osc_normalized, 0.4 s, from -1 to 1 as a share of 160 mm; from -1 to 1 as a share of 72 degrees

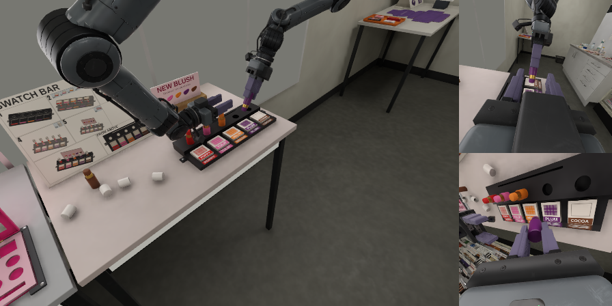R 220 3 147, 0 54 -84, 0 -84 -54, 26. L 220 135 175, 0 -100 0, -100 0 0, 46. Base. Camera -345 612 598, 56 -49 -67, -68 -73 -4

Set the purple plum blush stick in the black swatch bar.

[0.005, 0.118, 0.075, 0.367, 0.007, 0.003, 1.00, 0.000, 0.000, 0.000, 0.000, 0.000, 0.000, 0.01, 0.000, 0.000, 0.000]
